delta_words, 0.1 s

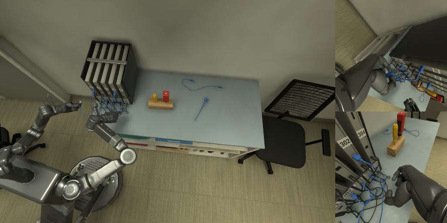R -388 1217 455, -22 82 52, 97 17 14, 18, tips 17 23 106, 17 70 107, 6 44 74, -10 40 66, -22 40 59. L -609 1194 511, 98 17 14, 22 -79 -57, 2, tips 17 -34 107, 19 -56 107, 6 -46 63, -10 -43 55, -22 -42 51. Base. Camera 1354, 1 93 36, 100 -1 0

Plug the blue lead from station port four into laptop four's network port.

R left 11 up 54 away 4 tipaway 3 cw 1 tipleft 18 close 1t500500500i500501500m500500500r500500499l501500499 L right 11 up 11 away 3 tipnear 2 tipright 1 close 2t500495498i501505497m500500500r500501500l501501501 B500500500
